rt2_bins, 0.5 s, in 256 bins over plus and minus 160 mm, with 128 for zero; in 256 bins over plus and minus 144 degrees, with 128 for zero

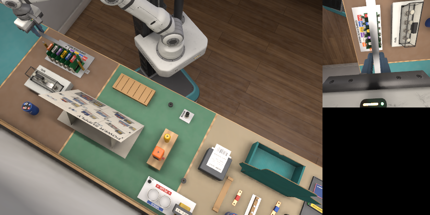R -240 -544 1100, 1 -1 -100, 43 -90 1, 15. Base. Camera 647 -480 2080, -25 18 -95, 58 81 0

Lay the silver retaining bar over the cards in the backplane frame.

0 115 134 50 128 128 128 255 128 128 128
